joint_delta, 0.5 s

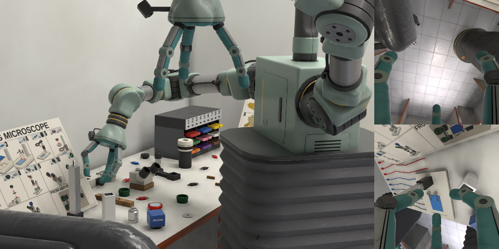R joints 72 61 -78 114 -123 71 30, 520 -239 143, 36 35 -86, -93 2 -38, 53, tips 0 -35 147, 30 17 147, -31 18 147. L joints 151 50 -126 76 -119 149 -131, 426 420 506, -1 0 -100, 0 -100 0, 142, tips 0 82 147, 71 -41 147, -71 -41 147. Torso joints 334. Base. Camera 692 1380 638, -25 -95 -21, -97 25 2

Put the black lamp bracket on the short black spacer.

R557633473567569566170501t500500500i501500500m500500500 B500500500
